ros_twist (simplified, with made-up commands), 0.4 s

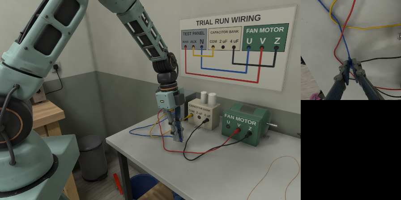R 445 254 55, 12 -13 -98, 76 65 1, 10. Base. Camera 330 -382 447, 3 94 -35, 100 -6 -8

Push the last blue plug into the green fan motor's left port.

twist: {linear: {x: 0.104, y: 0.007, z: 0.073}, angular: {x: -0.01, y: 0.02, z: 1.23}}
gripper: {position: 0.000}
cmd_vel: {linear: {x: 0.000, y: 0.000}, angular: {z: 0.000}}
